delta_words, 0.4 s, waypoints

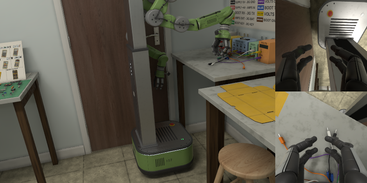R 497 378 1572, -24 95 -21, -66 0 75, 20, tips 18 -18 147, 18 18 147, -18 18 146, -18 -18 146. L 96 705 1959, -24 97 -5, 19 0 -98, 50, tips 18 33 146, 18 -33 146, -18 -33 146, -18 33 146. Base. Camera 1305, -4 35 94, 99 10 0

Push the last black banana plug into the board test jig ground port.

R left 56 down 29 near 8 ccw 11 tipleft 1 open 1t500499500i500500500m500500501r500500500 L right 0 open 1t500500500i500500501m500500501r500500501 B500500500
